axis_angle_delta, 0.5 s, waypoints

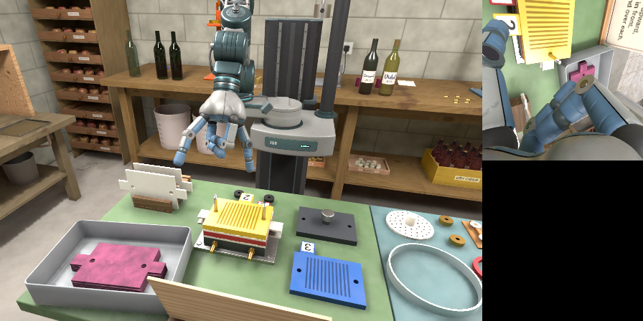R 559 -102 189, 48 -1 -88, 63 -69 35, 160, tips 0 -93 158, -23 0 97, 0 92 157, 14 0 130. Base. Camera 1117 77 510, -86 -19 -48, -22 98 1

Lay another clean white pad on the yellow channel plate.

position: -3.0 -7.7 1.2; rotation: -0.56 -0.16 0.82 56.1; thumb: 0.0 -0.1 0.0; index: -0.1 0.0 0.1; middle: 0.0 0.1 0.0; ring: 0.2 0.0 -0.2
base: 0.0 0.0 0.0
